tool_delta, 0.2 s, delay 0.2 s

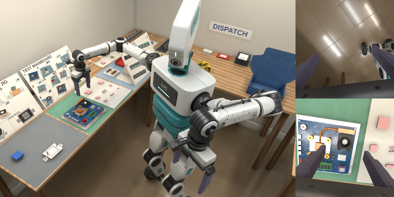R -377 998 1259, 0 100 0, 49 0 87, 90. L 181 730 471, 0 100 0, -54 0 84, 128. Base. Camera 1146, 3 64 77, 100 -5 0

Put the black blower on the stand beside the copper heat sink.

done
